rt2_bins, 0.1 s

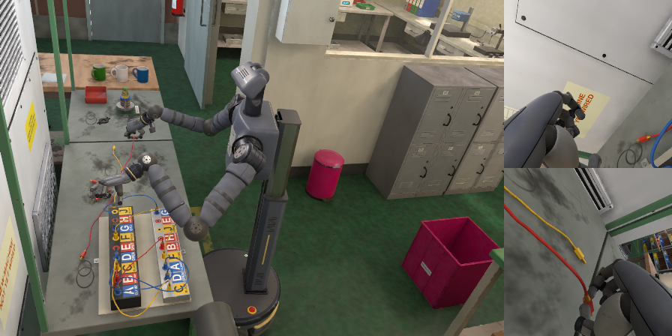R 594 -406 41, 6 -34 -94, 99 17 0, 3, tips 20 34 107, 19 57 107, 7 45 62, -10 44 56, -22 42 51. L 599 333 196, 23 51 -83, -94 -12 -33, 36, tips 15 -12 111, 15 -81 112, 6 -44 74, -10 -40 66, -21 -39 60. Base. Camera 308 1571 1237, -15 -82 -55, -99 9 14

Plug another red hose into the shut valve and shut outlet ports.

0 130 131 128 128 128 128 255 128 128 128 128 128 127 128 128 128 128 128 128 128 128 128 127 131 128 128 128 129 160 128 128 128 128 128 128 128 128 128 128 128 128 128 128 128 128 128 128
